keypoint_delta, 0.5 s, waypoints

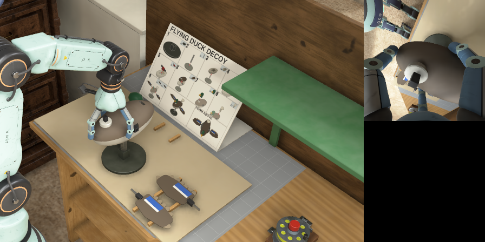R -161 1084 1181, -6 100 -5, 73 8 68, 116, tips 0 -67 149, 60 25 147, -61 27 147. Base. Camera 1268, 4 66 75, 100 -6 0

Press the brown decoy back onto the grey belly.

R501511502512498510484499484t500521501i463490499m535487500 B500500500
